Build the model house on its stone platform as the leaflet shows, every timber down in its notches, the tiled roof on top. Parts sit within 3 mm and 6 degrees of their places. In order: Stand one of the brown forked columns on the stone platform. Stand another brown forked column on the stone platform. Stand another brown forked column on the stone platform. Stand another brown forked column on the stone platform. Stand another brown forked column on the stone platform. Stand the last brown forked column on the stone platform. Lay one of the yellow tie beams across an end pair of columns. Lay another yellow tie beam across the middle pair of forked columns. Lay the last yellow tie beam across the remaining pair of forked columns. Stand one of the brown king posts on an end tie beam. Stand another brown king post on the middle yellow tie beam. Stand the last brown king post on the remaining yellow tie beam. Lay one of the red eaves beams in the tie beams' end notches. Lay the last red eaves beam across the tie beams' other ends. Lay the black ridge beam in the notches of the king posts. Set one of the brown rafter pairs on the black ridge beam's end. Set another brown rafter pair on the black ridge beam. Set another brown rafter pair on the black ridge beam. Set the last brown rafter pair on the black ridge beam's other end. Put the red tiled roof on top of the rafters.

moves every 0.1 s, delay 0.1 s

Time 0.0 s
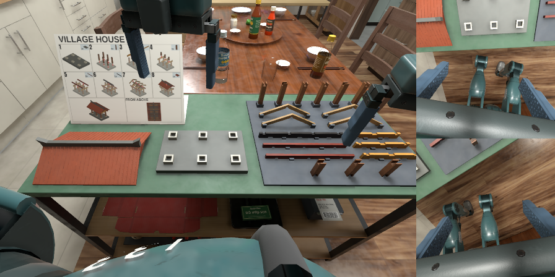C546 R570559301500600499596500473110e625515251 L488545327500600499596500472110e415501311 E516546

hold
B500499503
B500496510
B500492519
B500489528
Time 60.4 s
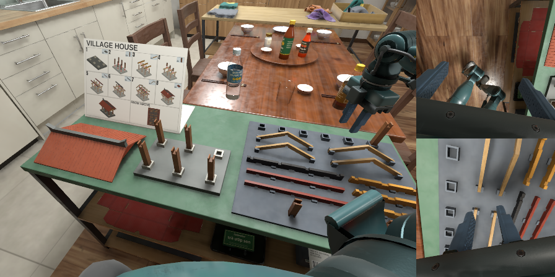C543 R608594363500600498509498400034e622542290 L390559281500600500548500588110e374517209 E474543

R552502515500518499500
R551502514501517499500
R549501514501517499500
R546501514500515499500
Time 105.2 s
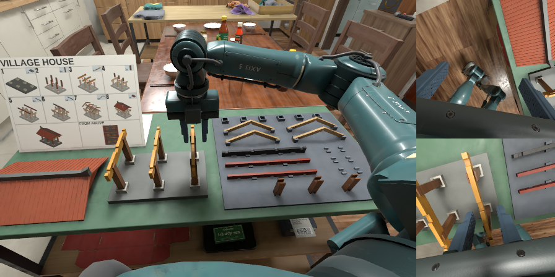C543 R495589342501600500600499501034e570545335 L390559281500600500548500588110e374516209 E474543

R521504493500518500500
R521505493500518500500
R521506494499518500500
R521507494499518500500
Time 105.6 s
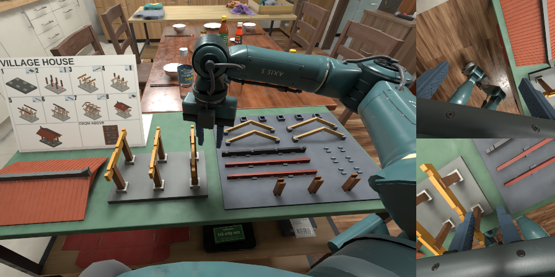C543 R504591339501600500596499473034e579546332 L390559281500600500548500588110e374516209 E474543

R521506493500518500500
R521506493500517500500
R521507493500517500500
R522507494500518500500
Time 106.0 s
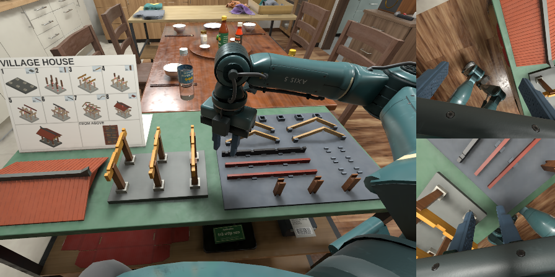C543 R514594336501600500585499448034e589547327 L390559281500600500548500588110e374516209 E474543

R522507494500518500500
R521507493500517500500
R521506493500517500500
R521507494500518500500
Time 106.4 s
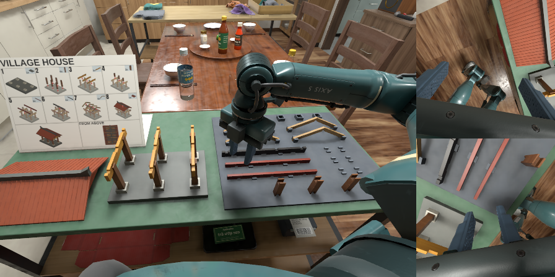C543 R523597333500600500568500427034e599547321 L390559281500600500548500588110e374516209 E474543

R521507494500518500500
R521507493499518500500
R521507493499518500500
R521507494500517500500
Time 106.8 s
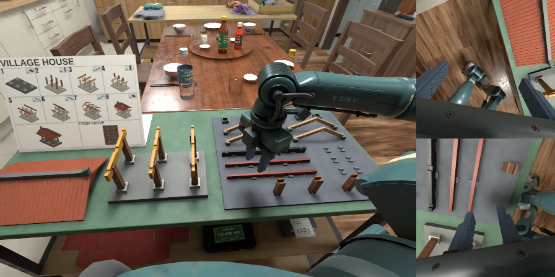C543 R533600330500600499545499411034e607545313 L390559281500600500548500588110e374516209 E474543

R522507494500517499500
R521507493500517500500
R521507493500517500500
R520506494500513500500
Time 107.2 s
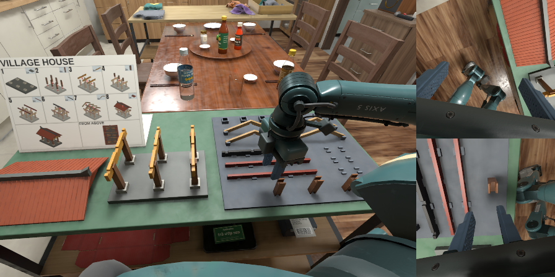C543 R543603327500600500520500402034e615543304 L390559281500600500548500588110e374516209 E474543

R517505495500508500500
R510503497500504500500
R503501499
hold
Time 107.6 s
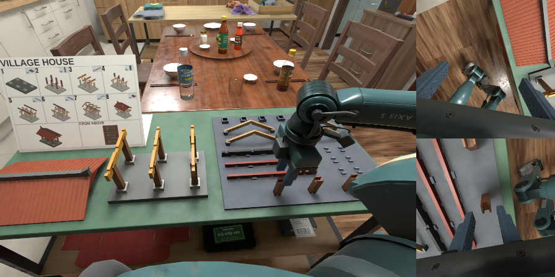C543 R549605326500600500508500400034e618541298 L390559281500600500548500588110e374516209 E474543

hold
R500508500
R500516500
R500520500
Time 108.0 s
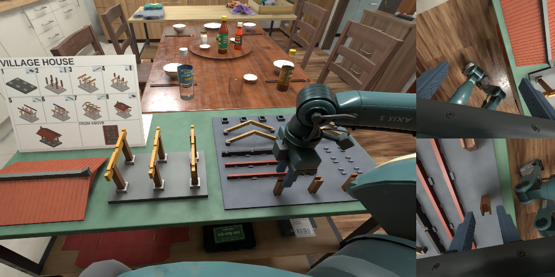C543 R549608325500600500509500400034e618541299 L390559281500600500548500588110e374516209 E474543

R500520500
R500516500
R500510500
R500505500
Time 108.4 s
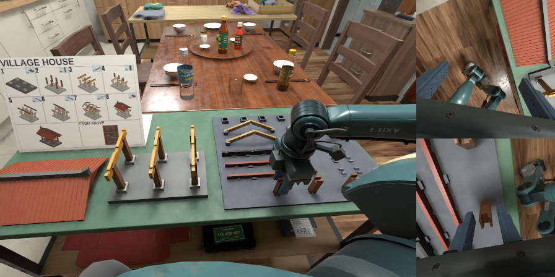C543 R549615325500600500509500400034e617543300 L390559281500600500548500588110e374516209 E474543

hold
hold
R500500500500500500466
hold
hold
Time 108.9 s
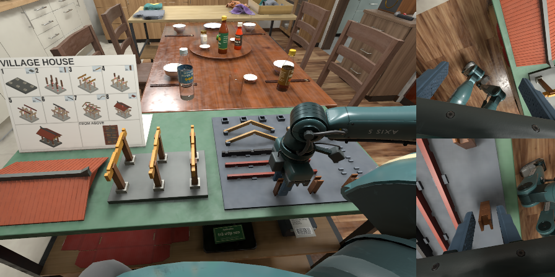C543 R549616325500600500509500400027e617543300 L390559281500600500548500588110e374516209 E474543

hold
hold
hold
R500498500
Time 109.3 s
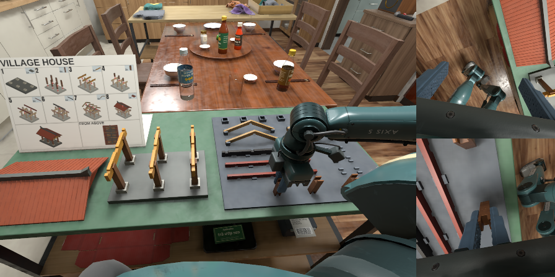C543 R549616325500600500509500400015e617543300 L390559281500600500548500588110e374516209 E474543

R500490500
R500480500
R500471500
R500465500
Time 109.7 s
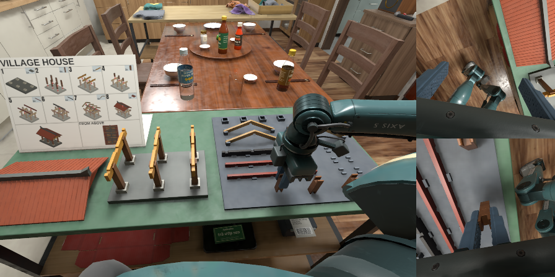C543 R549608325500600500509500400015e618541299 L390559281500600500548500588110e374516209 E474543

R500465500
R500469499
R500477500
R500485500
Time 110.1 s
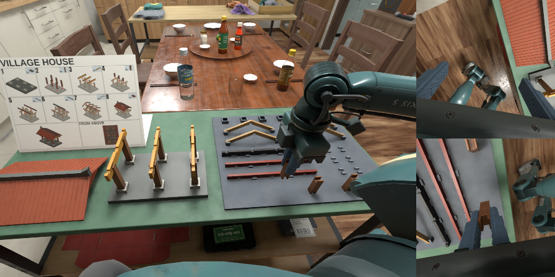C543 R549594326500600500509500400015e618540298 L390559281500600500548500588110e374516209 E474543

R500493500
R500498500
hold
R500500500
R499499500
R491497501
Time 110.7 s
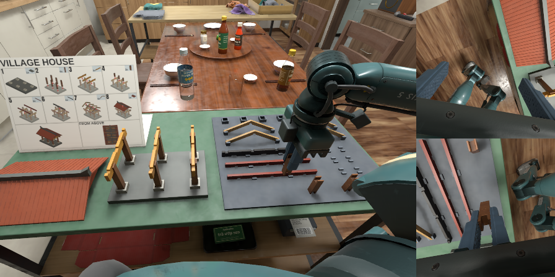C543 R548592325500600500509500400015e618540298 L390559281500600500548500588110e374516209 E474543

R481495503
R470493505e478506533
R461490506e469504541
R455488506
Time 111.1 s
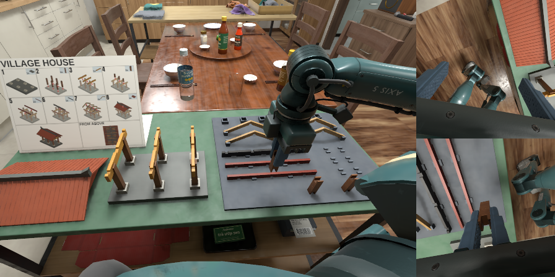C543 R536589327500600500509500400015e608543312 L390559281500600500548500588110e374517209 E474543

R452487507
R451487507
R450488507
R450489506
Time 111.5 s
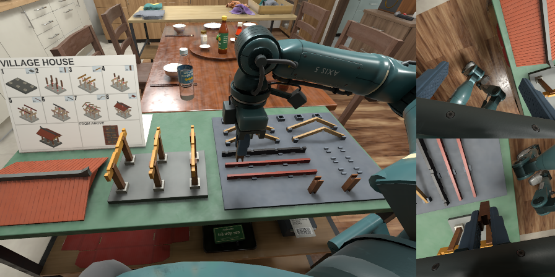C543 R514583330501600499508499400015e587543329 L390559281500600500548500588110e374516209 E474543

R451489506e451493522 Le500499500
R450492507e452486517
R449495507e453486512 Le501498500
R449498507
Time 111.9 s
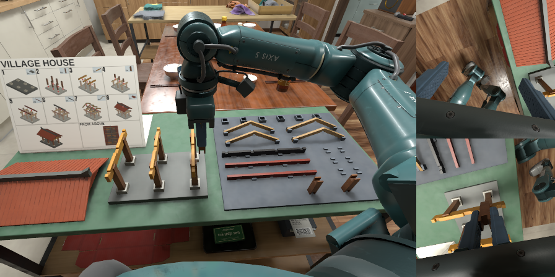C543 R491580333501600500508499400015e564539336 L390559281500600500548500588110e374516208 E474543

R449499508
R449500508
R449501507
R449502507
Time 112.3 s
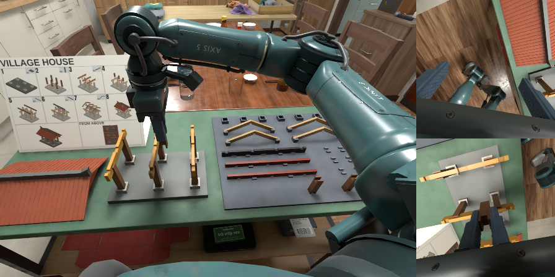C543 R468580336501600500508500400015e542537337 L390559281500600500548500588110e374516208 E474543

R450504508
R453507508
R457509507
R466509505
